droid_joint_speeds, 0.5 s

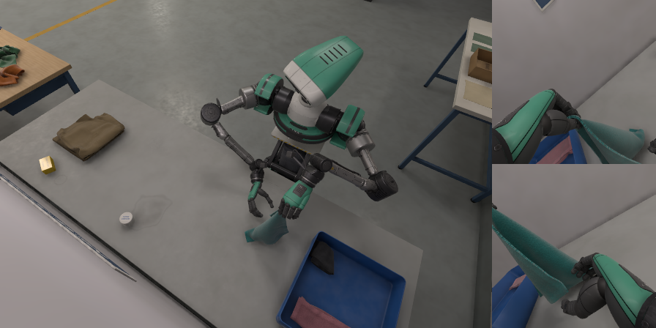R joints 93 38 -121 120 158 53 10, 489 48 95, 31 89 -34, 94 -33 0, 54, tips 15 12 124, 21 81 125, 4 81 125, -13 82 122, -27 84 109. L joints 88 46 -55 112 53 -84 46, 565 130 322, 27 -4 -96, -95 16 -27, 0, tips 15 -41 126, 20 -55 127, 2 -50 127, -13 -47 121, -28 -49 110. Torso joints 241. Base. Camera 978 168 1161, -51 -25 -82, -50 86 5

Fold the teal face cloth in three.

[-0.07, -0.23, 0.07, -0.14, 0.09, 0.09, -0.03, 0.55, 0.001, 0.018, -0.001, 0.000, -0.010, -0.001, 0.000, -0.008, -0.001, 0.000, -0.010, 0.000, 0.000, -0.008, 0.000, 0.00, 0.00, 0.00, 0.00, 0.00, 0.00, 0.00, 1.00, 0.000, 0.000, 0.000, 0.000, 0.000, 0.000, 0.000, 0.000, 0.000, 0.000, 0.000, 0.000, 0.000, 0.000, 0.000, 0.000, 0.000, 0.000, 0.000]
